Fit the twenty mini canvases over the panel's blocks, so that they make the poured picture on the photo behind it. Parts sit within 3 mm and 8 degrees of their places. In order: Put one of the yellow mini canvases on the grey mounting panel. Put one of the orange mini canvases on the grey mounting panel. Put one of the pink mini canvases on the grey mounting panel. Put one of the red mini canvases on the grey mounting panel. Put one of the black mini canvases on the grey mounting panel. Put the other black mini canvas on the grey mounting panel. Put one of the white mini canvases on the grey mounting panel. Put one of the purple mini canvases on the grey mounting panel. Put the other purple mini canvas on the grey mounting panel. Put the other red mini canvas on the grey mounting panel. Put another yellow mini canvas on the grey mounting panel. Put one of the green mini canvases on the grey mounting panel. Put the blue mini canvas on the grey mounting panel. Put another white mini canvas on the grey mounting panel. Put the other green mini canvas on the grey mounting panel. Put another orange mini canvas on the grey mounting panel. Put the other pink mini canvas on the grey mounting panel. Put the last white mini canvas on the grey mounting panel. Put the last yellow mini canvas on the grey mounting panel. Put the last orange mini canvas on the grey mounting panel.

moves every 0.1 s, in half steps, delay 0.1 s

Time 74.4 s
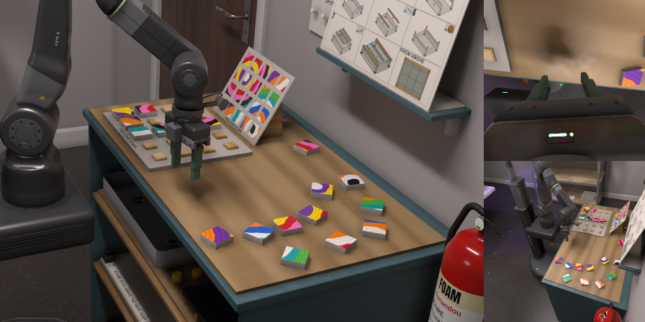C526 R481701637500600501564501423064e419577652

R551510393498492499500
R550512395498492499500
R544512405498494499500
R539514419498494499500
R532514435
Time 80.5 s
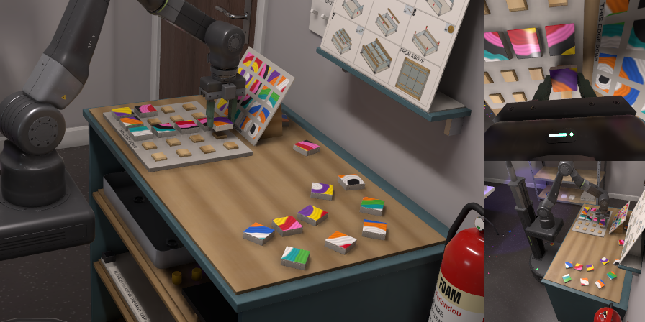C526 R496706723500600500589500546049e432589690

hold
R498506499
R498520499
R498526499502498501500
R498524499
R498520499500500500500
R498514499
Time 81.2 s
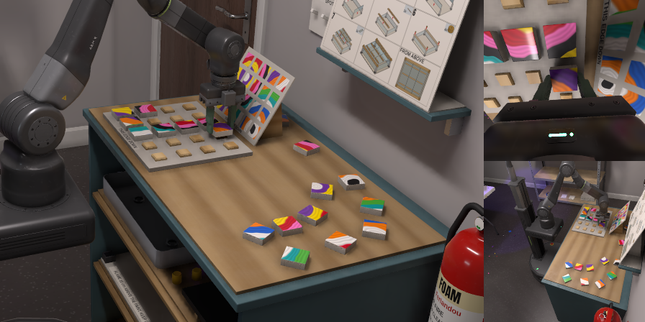C526 R496711723500600501588500547049e435591691

R498508499500500500510
R498504499500500500507
hold
hold
hold
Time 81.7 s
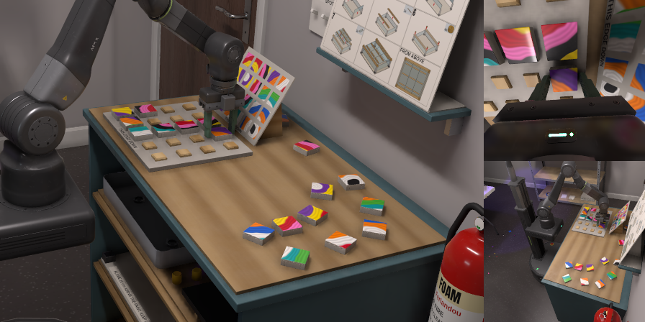C526 R496714723500600500589500546059e436592692

hold
hold
hold
R499476497
R503452495
R519446479500504500500
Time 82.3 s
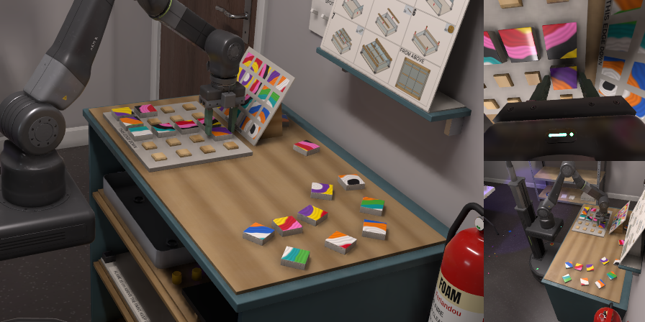C526 R496711723500600500589500546056e435591692

R540452458500510500508
R561464436500518500500
R576478419500522500500
R581488413500524500500
R584494412500526500500
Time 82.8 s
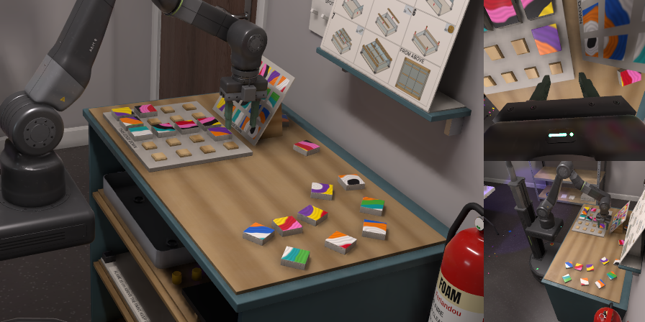C526 R511701708499600500594500533056e438589683

R584498412498526499500
R582500411498524499500
R581502413498524499500
R583506414500524500500
R582508415501524498500
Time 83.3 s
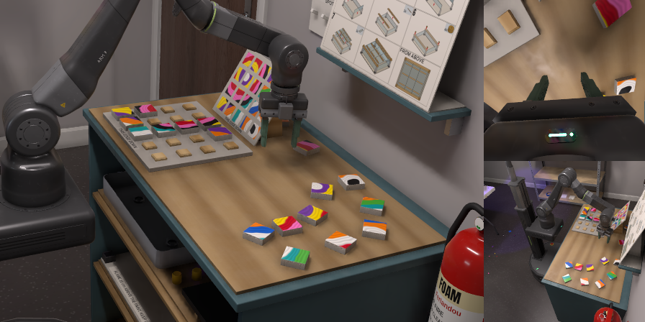C526 R537701681499600500600501507064e456598673

R579510416499522497500
R570512425498518499500
R561516436498516499500
R549516450498512499500
R535514462500508500500
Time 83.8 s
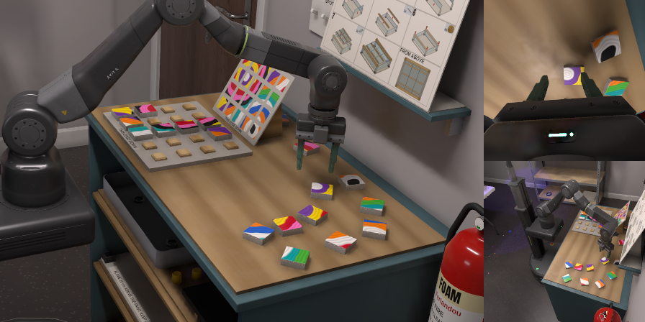C526 R554705662499600500600501491064e468608666

R516508479
hold
R497498501499500497500
hold
hold
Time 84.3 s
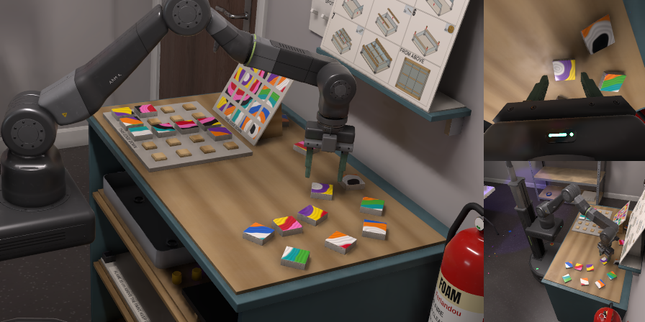C526 R558707658500600500599500489064e473612663

hold
hold
R498496503
R497496505
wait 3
R497522501500502500500
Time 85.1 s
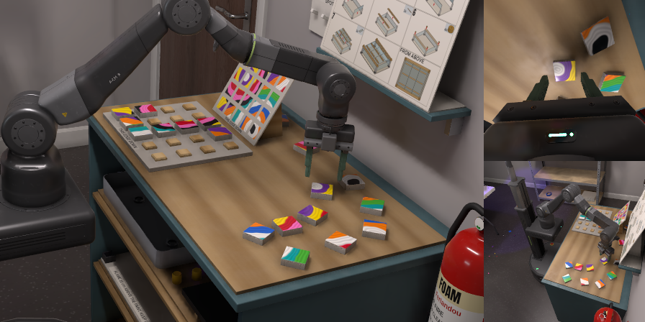C526 R558706659500600500599500489064e472612664

R497546501500504500500
R497548501
R497532501500500500476
R497518501
R497506501
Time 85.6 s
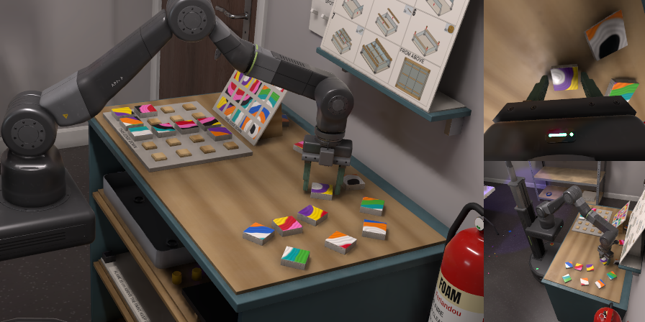C526 R558716659499600500599501487064e475616664

R497500501
hold
hold
hold
hold
hold
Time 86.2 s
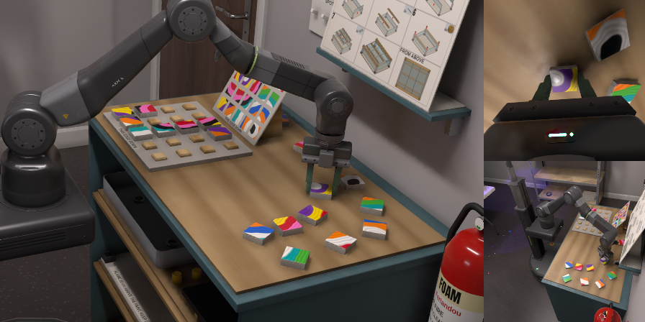C526 R558717659500600500599500487049e476616664

hold
R497474501
R495452504500502500500
R478446520500506500500
R455454539500512500500
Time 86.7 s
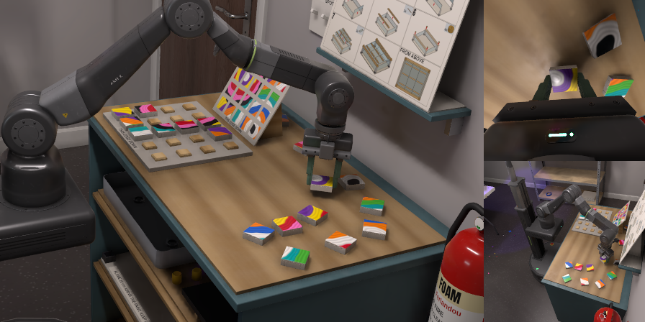C526 R557711660500600500599500486049e474614664

R434462560500518500500
R419474574500524500500
R412484579500526500500
R411488581500526500500
R412490579500528500500
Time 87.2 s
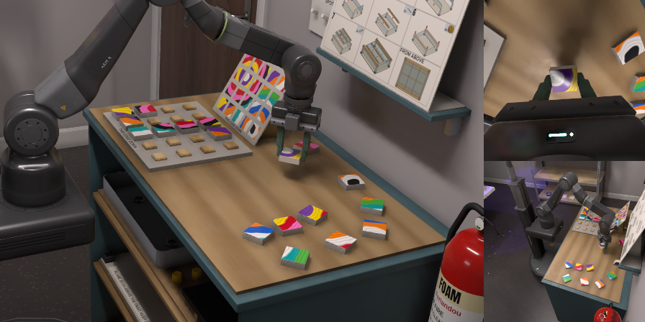C526 R538703678500600500594500466049e459600671

R412492579500528500500
R412494579502528501500
R412496579501528503500
R414496580501528503500
R414498580500526500500
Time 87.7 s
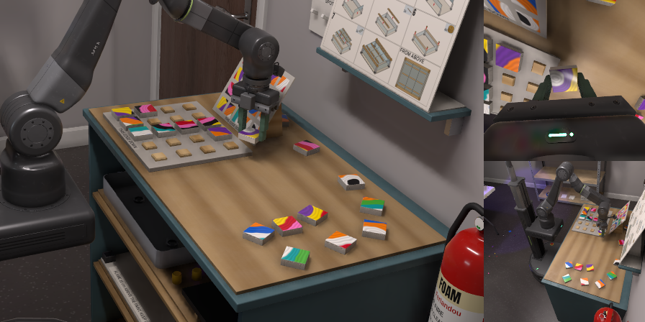C526 R514702700500600500582500442049e442590679

R413500577500526500500
R413500577502528501500
R413502577502526501500
R413504577502526501500
R416506577502526501500
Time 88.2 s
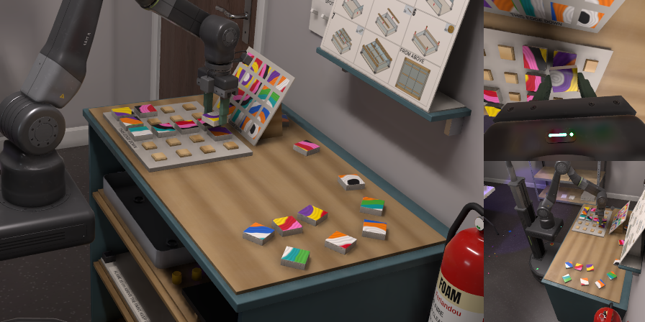C526 R488703725500600500562500422049e426586688

R418506576502524501500
R423506567500520500500
R434508557500516500500
R447512546502512501500
R462512536502508501500
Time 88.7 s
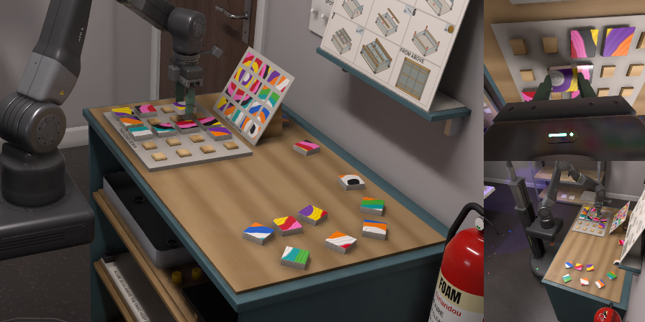C526 R468705743500600500547500412049e418586695

R479506518
hold
R499498497
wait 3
R500500496
hold
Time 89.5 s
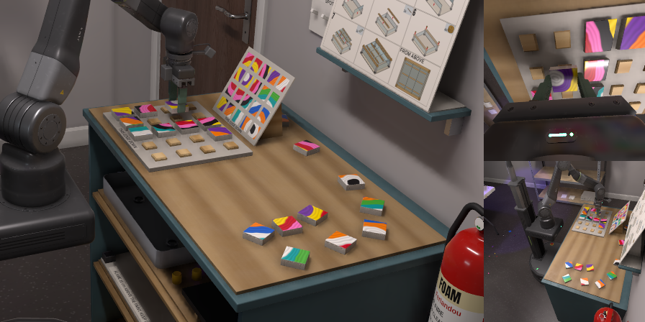C526 R466706745500600500546500411049e417586696

R502498497
hold
hold
hold
R499514497
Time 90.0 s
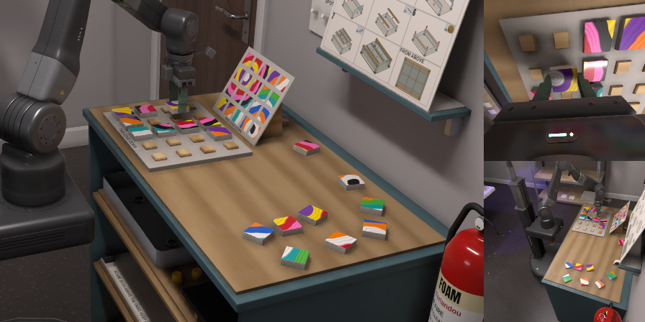C526 R466706745500600500546500411049e417586696

R499528497
R501530498501500498500
R499522497
R499516497
R499510497500500500510
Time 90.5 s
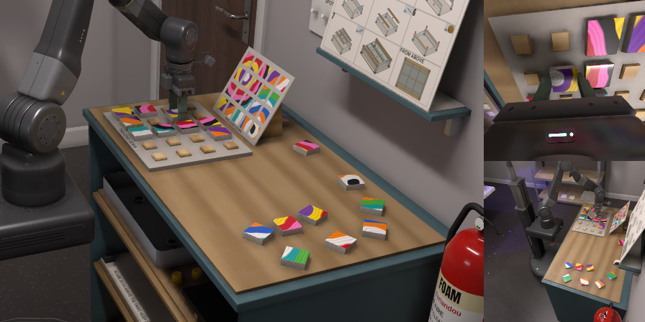C526 R466713745501600500546500411049e419588699

R499506497500500500507
hold
hold
hold
hold
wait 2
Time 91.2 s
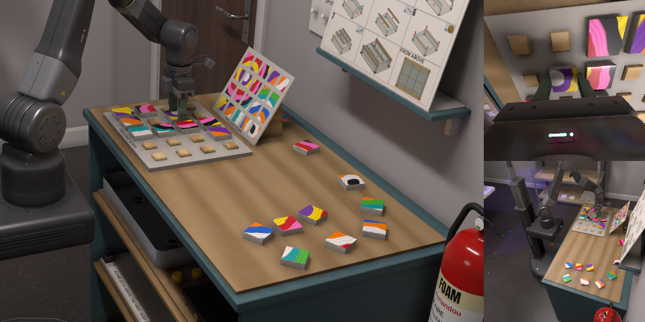C526 R466714745500600500546500411049e419589700

hold
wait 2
R500476500
R503452495
R514448471
R528456442500500500508
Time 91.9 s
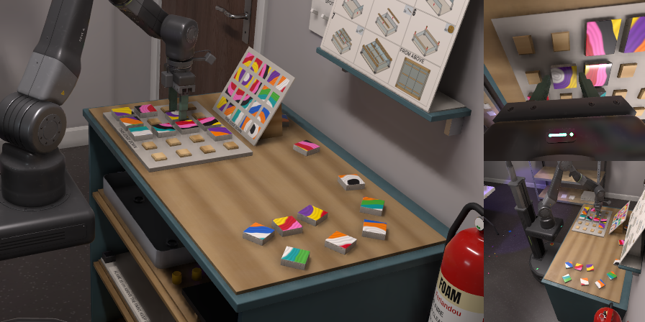C526 R467709745501600500546500411056e418587697

R543468416
R553480401
R557488394
R558490393
R559492391
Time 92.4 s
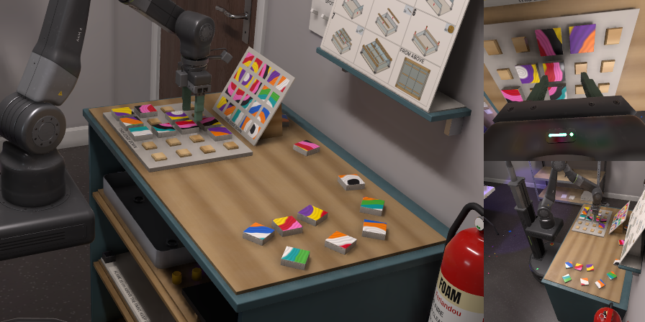C526 R479702722500600500546500411064e420582684

R559496391
R559498391
R559498391498502499500
R559500391
R559502391
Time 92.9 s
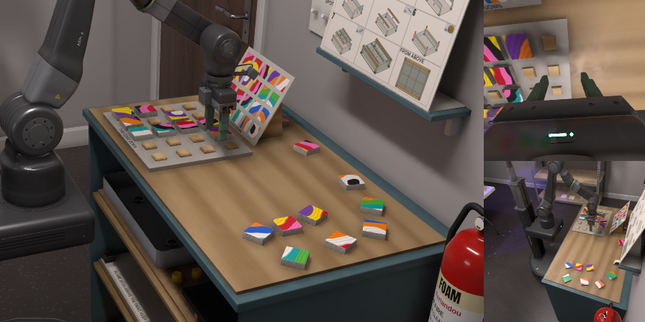C526 R495700692500600501546500411064e427582673

R559502391
R558502393
R558504393
R561506392
R559506391
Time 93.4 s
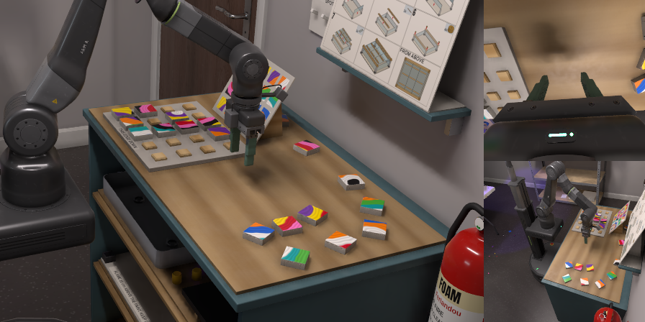C526 R511701662500600500545500411064e438585663

R558506393
R557508394500502500500
R555510398
R550510407
R543510419
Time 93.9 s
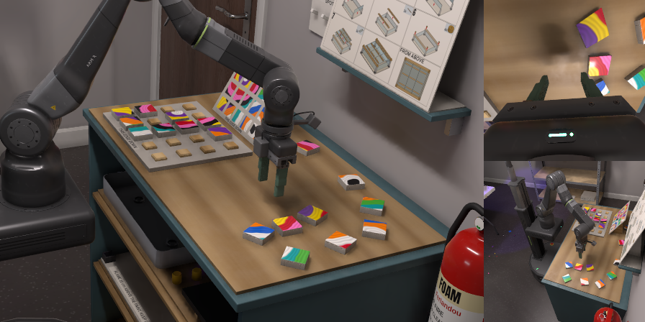C526 R527704633499600501545501411064e453593651

R532512435
R525510452
R512504475498500499500
hold
R497498501
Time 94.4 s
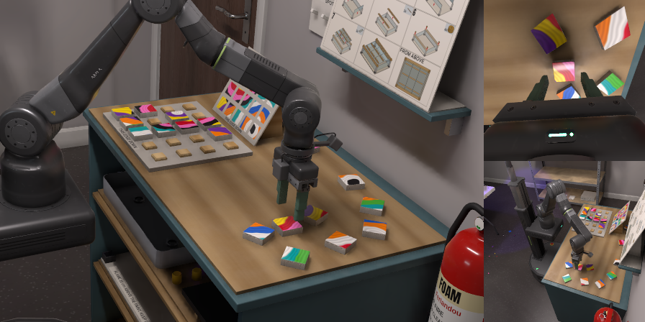C526 R536707616500600500545501411064e461600643

hold
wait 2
R498498503
R497498505
R495498504
hold
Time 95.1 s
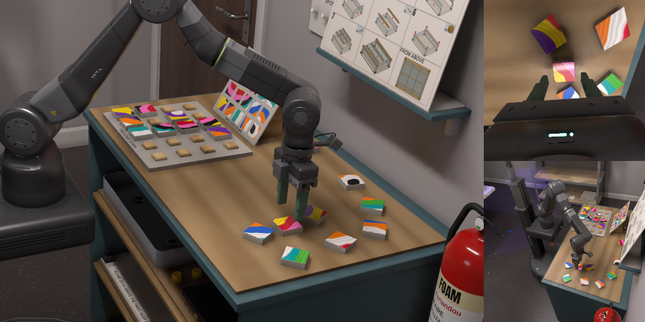C526 R536707617500600500545500411064e461600643

hold
hold
R497522501
R496546500500498500500
R496546500
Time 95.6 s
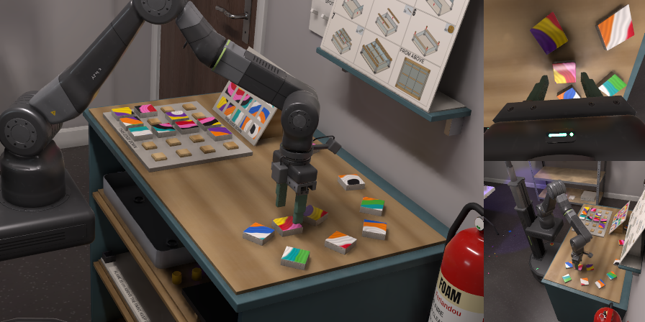C526 R536710617500600500545500411064e462601643

R496534500500500500476
R497518501
R497506501
R497500501
hold
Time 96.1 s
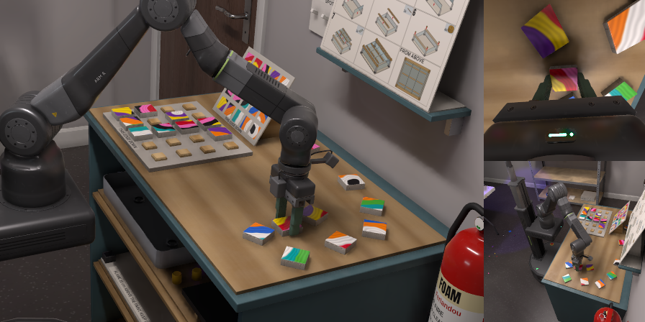C526 R535717617499600500545501411049e465604643

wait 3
R497478501
R495456504498498499500
R488448525498494499500
R478454552500488500500
R466466577500478500500
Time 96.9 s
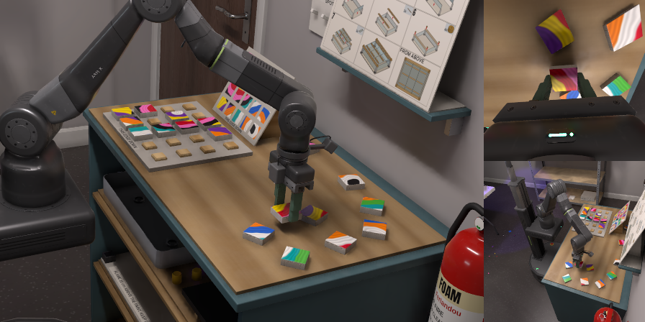C526 R533707622500600500550500413049e459598646

R457476597500470500500
R455482605500468500500
R452486606502466501500
R452490606502466501500
R454492607500466500500
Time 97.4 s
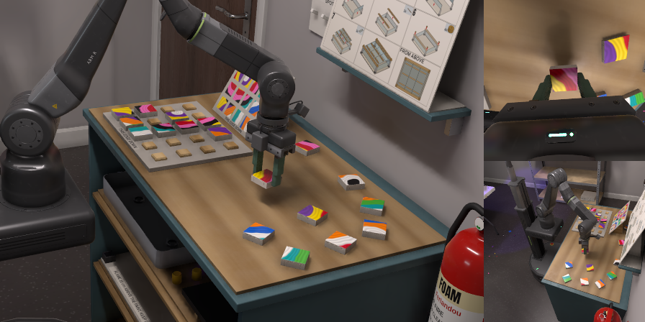C526 R523703648500600500572500430049e449591657

R452494606500466500500
R452494606502466501500
R454494607502464501500
R454496607502464501500
R453496604502466501500
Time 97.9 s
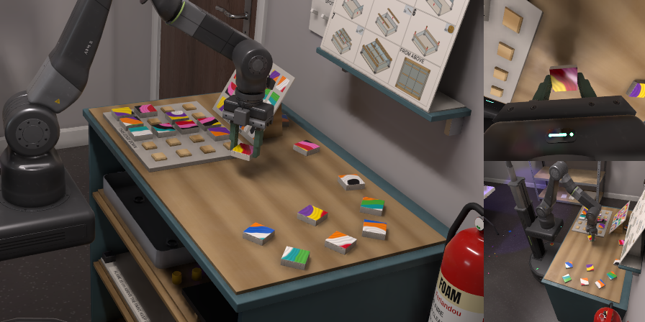C526 R510702678500600499591500458049e439586669

R453496604501466498500
R454498607501466498500
R454500607502466501500
R455500605502466501500
R455500605502466501500
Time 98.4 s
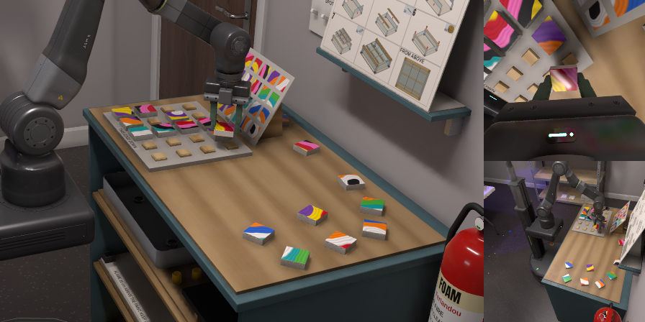C526 R498702707500600499599500490049e431585680

R455500605502468501500
R453502604500468500500
R453504604500468500500
R455504605502468501500
R456504604502470501500
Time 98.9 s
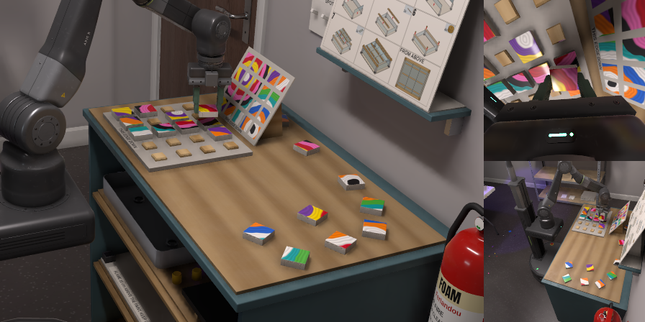C526 R486703737500600499598500521049e426588693

R455506601502472501500
R459508589502476501500
R466508577503480499500
R472508562503486499500
R479508546500492500500
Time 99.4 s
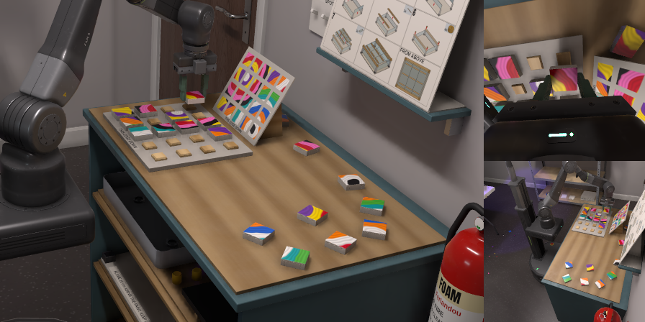C526 R475705763500600500590500543049e423593706

R489506524500496500500
hold
R499498497
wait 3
R500498496
R501498494
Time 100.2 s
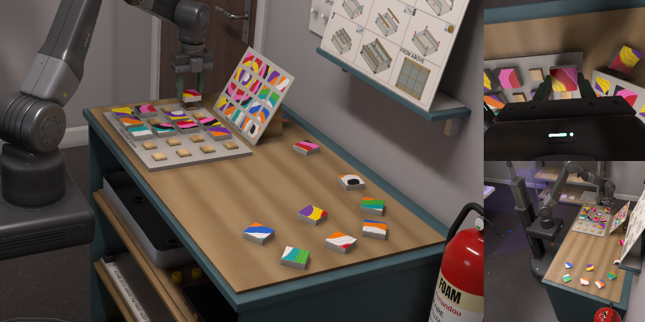C526 R473706768500600500589500546049e422596710

hold
hold
hold
R499512497
R499526497
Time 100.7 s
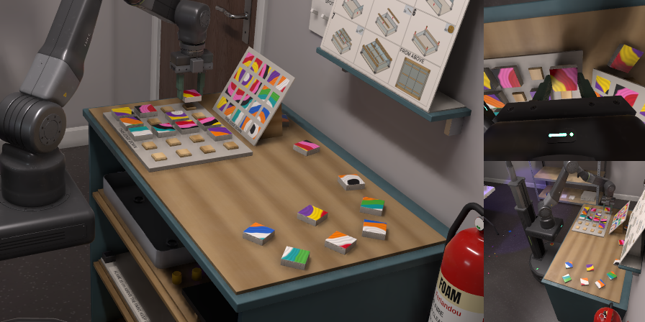C526 R473707767500600500589500546049e422595710

R499528497
R499520497
R499514497
R499512497500502500510
R499506497499502502507
